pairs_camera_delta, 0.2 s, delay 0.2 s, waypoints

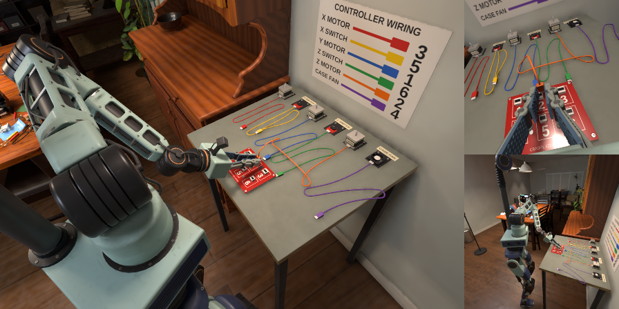R 66 17 841, 79 0 62, 49 61 -63, 14. Base. Camera 1507, -12 -67 -73

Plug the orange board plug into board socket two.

position x=-6 y=-5 z=+8 rotation rx=-0.2 ry=+1.6 rz=+2.0 grip=-14 | base forward=+0 left=+0 turn_left=+0.0
